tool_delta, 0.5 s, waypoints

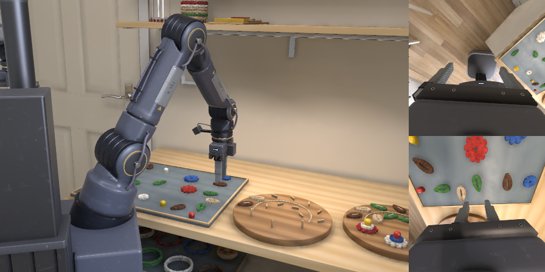R 62 497 1233, 1 100 0, 35 0 94, 36. L -593 291 1271, 0 100 0, 97 0 23, 110. Base. Camera 582, 0 28 96, 100 -2 0

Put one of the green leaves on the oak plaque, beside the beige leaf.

R698496499500500521500 L500500500500500500500 B500500500
